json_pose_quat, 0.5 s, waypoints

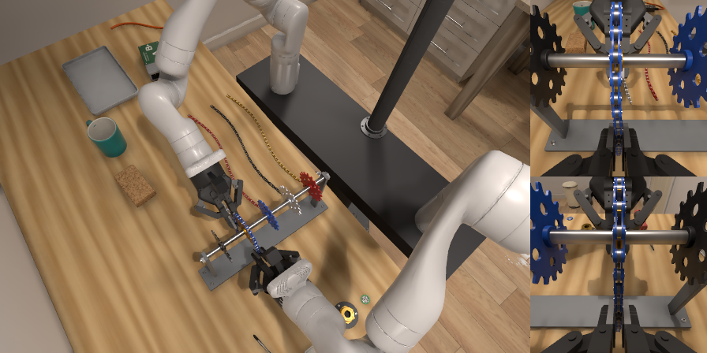R 531 17 132, 6 81 -58, 100 -7 0, 5. L 537 129 132, -6 -82 -57, -100 7 0, 5. Camera 664 268 908, -30 -33 -89, -77 64 2
{"right": {"position": [0.531, 0.017, 0.132], "rotation": [0.313, -0.648, -0.607, -0.336], "gripper": 0.005}, "left": {"position": [0.537, 0.129, 0.132], "rotation": [0.339, 0.606, -0.647, 0.314], "gripper": 0.005}}

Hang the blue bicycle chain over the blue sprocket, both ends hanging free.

{"right": {"position": [0.527, -0.038, 0.203], "rotation": [0.314, -0.648, -0.607, -0.336], "gripper": 0.000}, "left": {"position": [0.541, 0.184, 0.203], "gripper": 0.000}}
